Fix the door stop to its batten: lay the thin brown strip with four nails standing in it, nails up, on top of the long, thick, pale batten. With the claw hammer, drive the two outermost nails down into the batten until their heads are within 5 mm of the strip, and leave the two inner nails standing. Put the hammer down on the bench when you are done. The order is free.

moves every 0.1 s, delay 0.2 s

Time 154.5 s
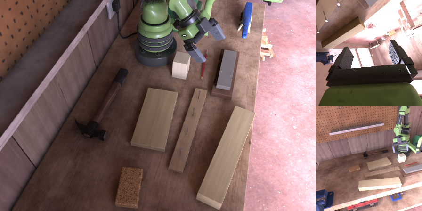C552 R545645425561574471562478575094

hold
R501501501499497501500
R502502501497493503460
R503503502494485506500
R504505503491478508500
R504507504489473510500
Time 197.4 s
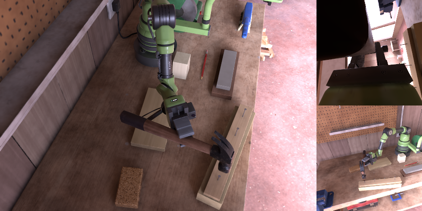C552 R522658348526498403508600501030

R502446503492499484500
R501503500502500503500
R499557499509500517500
R500514500501500503500
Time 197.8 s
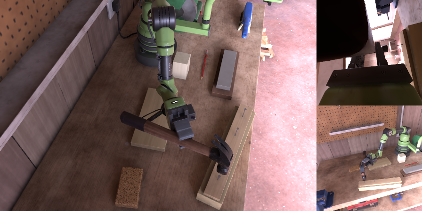C552 R522655348525496403512599499030

R500442501489499481500
R502476501498499494500
R499547499507500515500
R500542500506500512500
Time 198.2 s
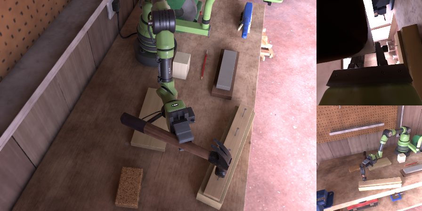C552 R522653348526494403514599498030

R500460501492500487500
R502453502494499486500
R500519499504500507500
R499558500509500517500
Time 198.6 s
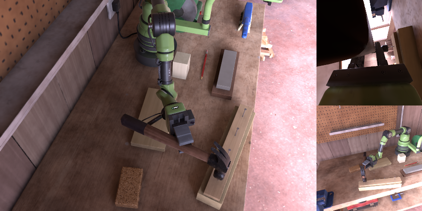C552 R522654348525495403513599499030

R500497500498500498500
R501424502487499476500
R501415501487499476500
R500442500489500482500
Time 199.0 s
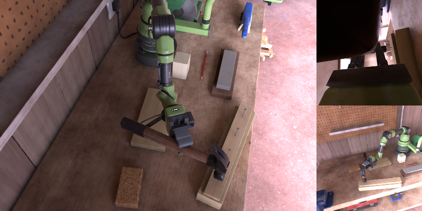C552 R522657348525497403511599500030

R500477500
hold
R500496500
hold
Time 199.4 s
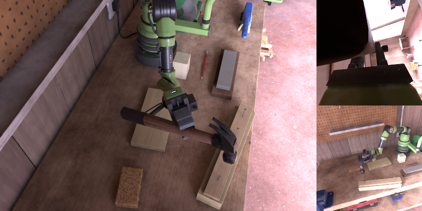C552 R522643348524485404525596492030

R501496500500499502500
R502495499503498507500
R505535497510498521500
R506596495518499537500
